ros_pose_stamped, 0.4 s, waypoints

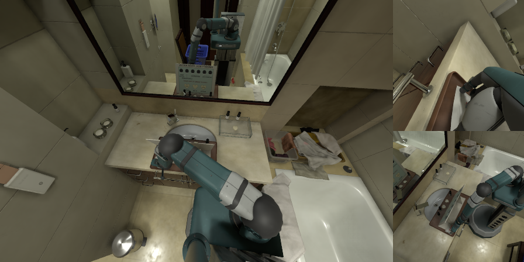R 326 504 797, 21 -6 -98, 20 98 -2, 65, tips 15 -8 124, 15 100 125, 6 43 74. Base. Head 8 55. Camera 10 179 1755, 57 8 -82, 14 -99 0
pose: {position: {x: 0.3257, y: 0.5040, z: 0.7970}, orientation: {x: 0.097, y: 0.989, z: -0.019, w: 0.110}}
gripper: {position: 0.0649}
thumb: {thumb_x: 0.0149, thumb_y: -0.0081, thumb_z: 0.1236}
index: {index_x: 0.0148, index_y: 0.1003, index_z: 0.1251}
middle: {middle_x: 0.0063, middle_y: 0.0433, middle_z: 0.0745}
base: {forward: 0.0000, left: 0.0000, turn_left: 0.000}
head: {pan: 0.140, tilt: 0.959}

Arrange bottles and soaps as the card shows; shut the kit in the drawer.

pose: {position: {x: 0.3269, y: 0.5054, z: 0.7850}, orientation: {x: 0.092, y: 0.990, z: -0.040, w: 0.103}}
gripper: {position: 0.0645}
thumb: {thumb_x: 0.0142, thumb_y: -0.0034, thumb_z: 0.1249}
index: {index_x: 0.0180, index_y: 0.1041, index_z: 0.1245}
middle: {middle_x: 0.0063, middle_y: 0.0433, middle_z: 0.0738}
head: {pan: 0.140, tilt: 0.957}
